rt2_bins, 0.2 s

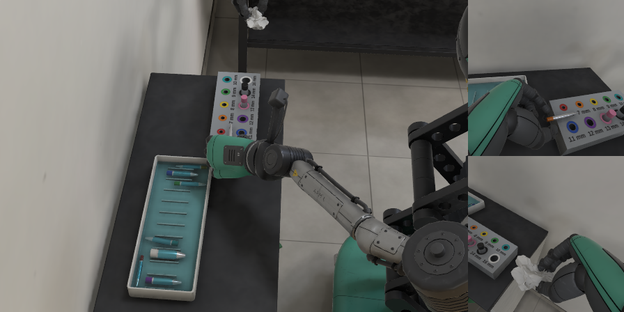R 500 -240 121, -8 36 -93, 97 23 1, 8, tips 12 29 125, 24 53 126, 7 51 128, -10 43 56, -22 42 51. L 502 78 52, 5 -70 -71, -100 -8 1, 12, tips 15 -28 124, 15 -66 126, 7 -44 74, -10 -40 66, -21 -39 59. Base. Camera 385 897 960, 9 -65 -75, -99 -13 0

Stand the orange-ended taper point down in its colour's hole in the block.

0 128 128 128 128 128 128 255 128 128 128 128 128 128 128 128 128 128 128 128 128 128 128 128 128 127 128 126 128 223 128 128 128 128 128 128 128 128 128 128 128 128 128 128 128 128 128 128
